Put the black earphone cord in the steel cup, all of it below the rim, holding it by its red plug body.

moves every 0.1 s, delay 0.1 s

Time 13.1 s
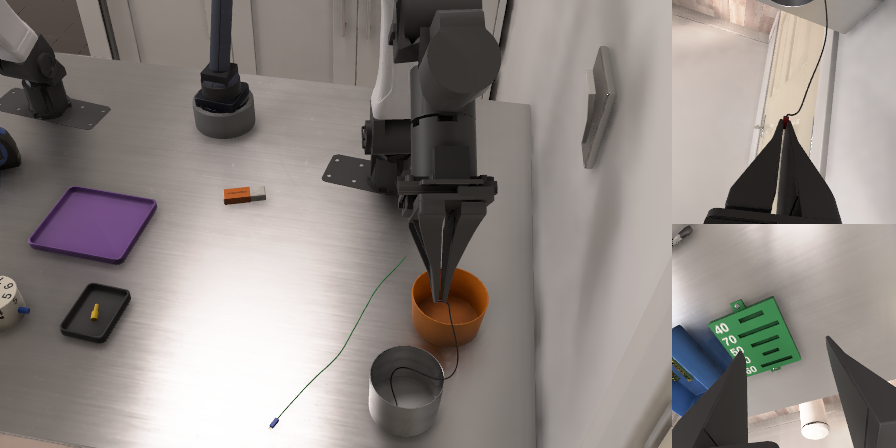C543 R357646422501600500596499471075 L528627355498566425600500497003

L488517517508500500500
L484517514508500500500
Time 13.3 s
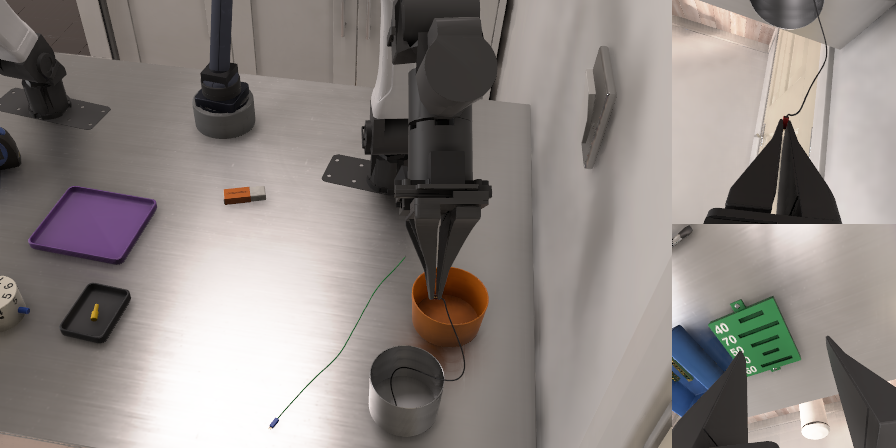C543 R357646422501600500596499471075 L526631358498569428600500497003

L482516508508500499500
L482517503509499499500
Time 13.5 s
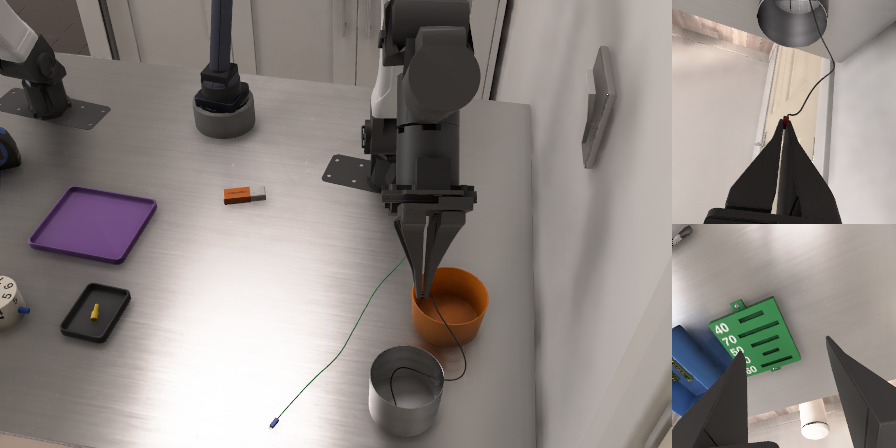C543 R357646422501600500596499471075 L523633360497573431600500496003

L482517498509499500500
L484517493509499500500
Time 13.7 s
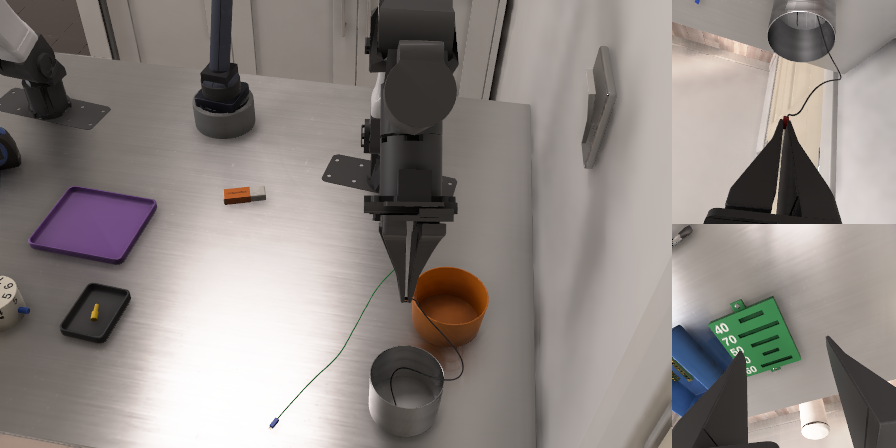C543 R357646422501600500596499471075 L520637361498577436600500497003

L488516488509500500500
L492516485509500500500
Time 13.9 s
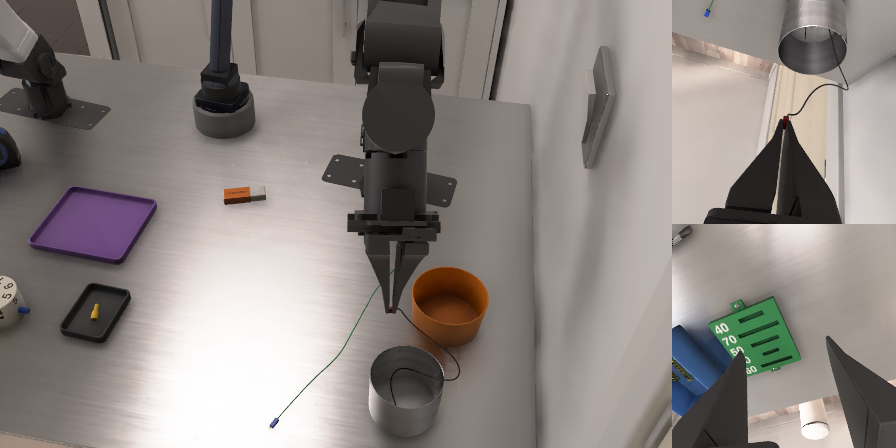C543 R357646422501600500596499471075 L517640359498580440600500497003

L498516484509499499500
L504517486509499499500
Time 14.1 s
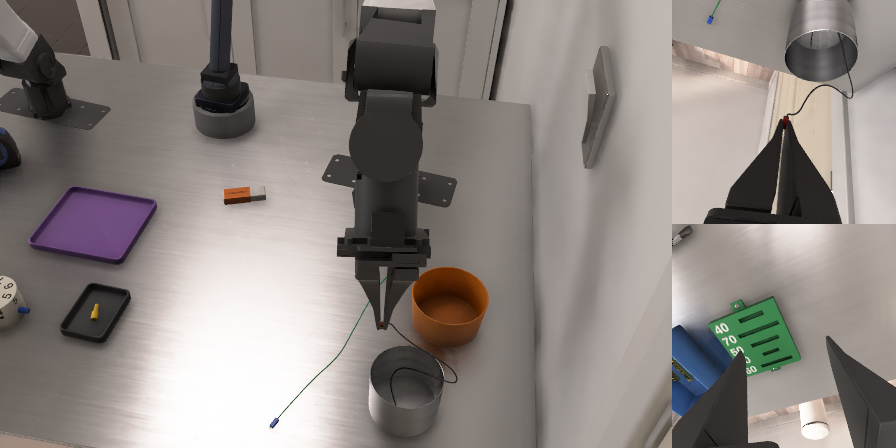C543 R357646422501600500596499471075 L516642356498583445600500496003

L509517490509499500500
L514517496509500500500
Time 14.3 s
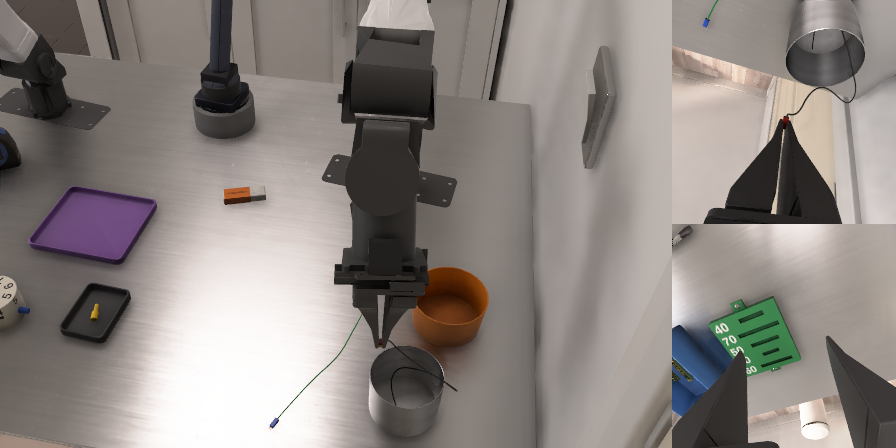C543 R357646422501600500596499471075 L516645353498586449600500497003

L514516502510500500500
L511515506509501500500
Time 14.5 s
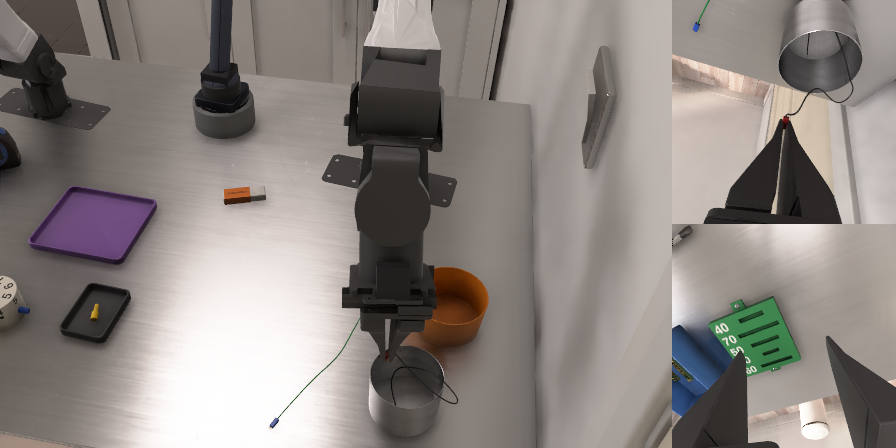C543 R357646422501600500596499471075 L519648353499589454600500497003

L506510505506501500500
hold
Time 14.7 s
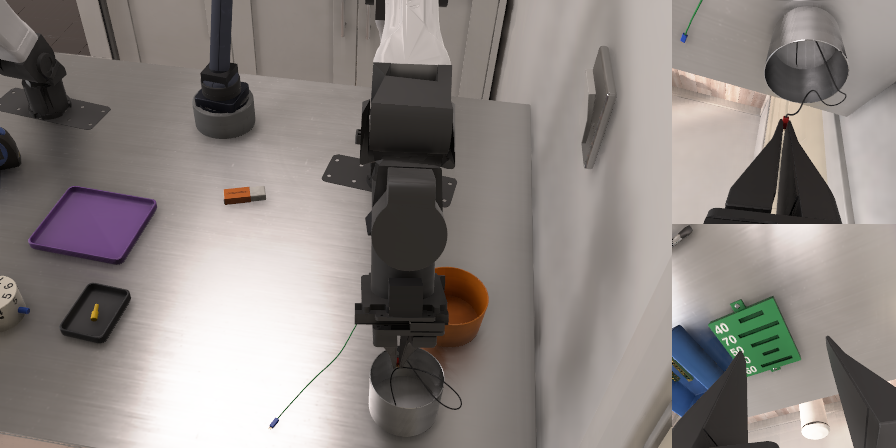C543 R357646422501600500596499471075 L521651354499591459600500497003

L500502501
hold
